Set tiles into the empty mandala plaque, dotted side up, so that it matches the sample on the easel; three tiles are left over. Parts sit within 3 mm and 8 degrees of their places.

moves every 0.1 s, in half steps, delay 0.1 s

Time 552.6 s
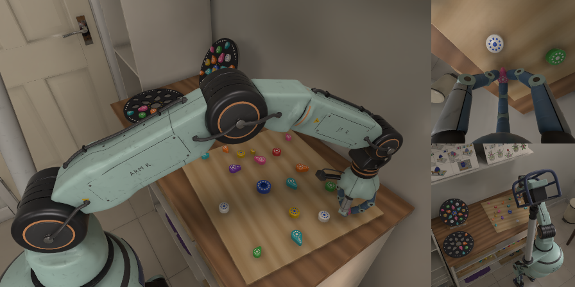C540 R583664374500600500569500573014t500485645i513508646m487508646e505567359

R430490555500518500500
R411494571500522500500
R398498582502524501500
R392500586501526503500
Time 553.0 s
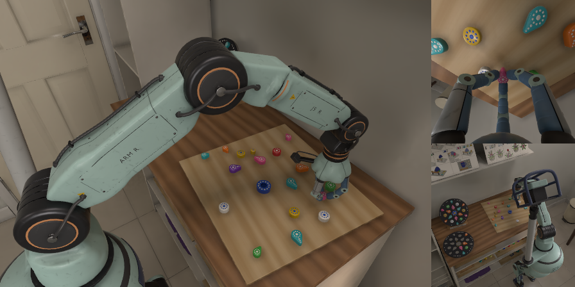C540 R564662389501600500580500560014t500485645i513508646m487508646e494552366

R392500586499528502500
R392500586500528500500
R393498584502528501500
R394498582501526503500
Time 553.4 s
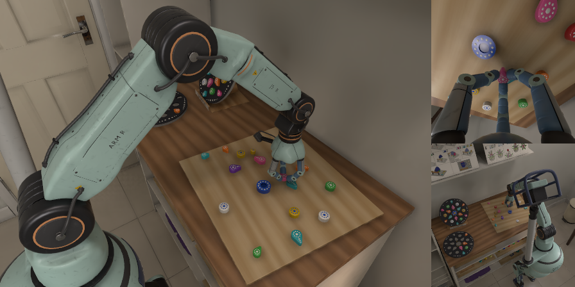C540 R544662406501600500589499545014t500485645i513508646m487508646e485545373

R393500584501526503500
R394500585501526503500
R392500586502528501500
R393500584500528500500
